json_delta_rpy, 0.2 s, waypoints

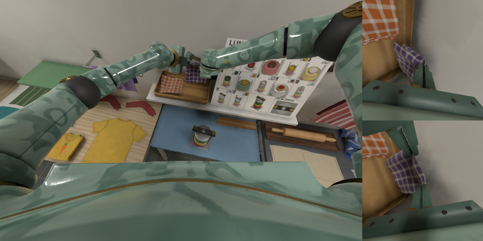R 617 -126 506, 78 -8 -63, 61 -14 78, 2. L 639 -37 502, 59 -56 -59, 63 -14 76, 3. Base. Camera 77 -1 907, 48 0 -88, -1 -100 0

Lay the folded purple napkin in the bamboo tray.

{"right": {"position": {"x": -1.0, "y": 0.0, "z": -9.6}, "rotation": {"roll": 0.0, "pitch": 0.0, "yaw": -0.1}, "grip": 0.03}, "left": {"position": {"x": -1.0, "y": 0.4, "z": -10.1}, "rotation": {"roll": 0.0, "pitch": -0.1, "yaw": 0.0}, "grip": 0.04}, "base": {"forward": 0.0, "left": 0.2, "turn_left": 0.1}}
